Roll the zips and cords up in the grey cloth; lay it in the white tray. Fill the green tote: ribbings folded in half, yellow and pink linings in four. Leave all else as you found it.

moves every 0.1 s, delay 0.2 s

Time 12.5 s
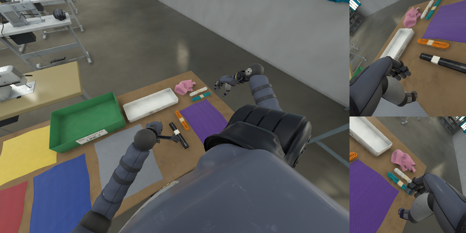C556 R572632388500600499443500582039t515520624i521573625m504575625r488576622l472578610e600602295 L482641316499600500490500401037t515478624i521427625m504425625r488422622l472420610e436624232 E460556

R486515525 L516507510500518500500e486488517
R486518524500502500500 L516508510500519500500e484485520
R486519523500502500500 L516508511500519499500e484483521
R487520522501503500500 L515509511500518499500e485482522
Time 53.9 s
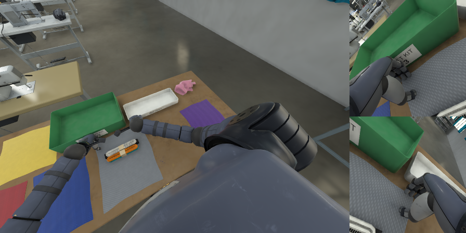C556 R439670344498600503451496587032t515523624i521570626m504571625r487571621l472573609e532624306 L386670315498600504549505413032t515477624i521429625m504429625r488429621l472427609e394605213 E460556

R500503500 L501502500
R500503500t500500501
L500503500
Rt501500501
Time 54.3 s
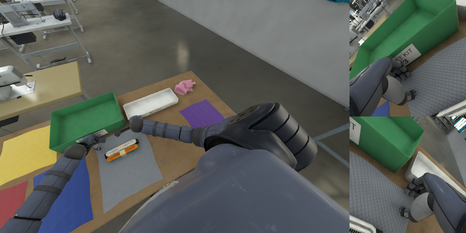C556 R438670344498600503451496587032t514524624i521570626m504571625r487571621l472573609e531624306 L386670315498600504549505413032t515476624i521429625m504429625r488429621l472427609e394605213 E460556

hold
R500504500
hold
Lt501501501
hold
Rt502499500
R500504501499500499500 L500504500498500499500
R500504501496500497500 L499504501495500497500
R500503501496500497500 L499503501495500497500
hold
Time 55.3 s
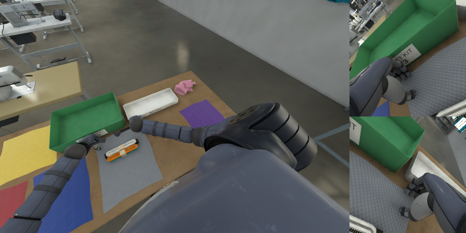C556 R438671344499600502451498587032t515524624i521570626m504571625r487571621l472573609e530624307 L385670315499600502549502413031t515476625i521429625m504429625r488429621l472427609e393604215 E460556

R500503500 L500503500t501502500
R501504500t499500500i501501500
Lt500501499
R501504500499500499500
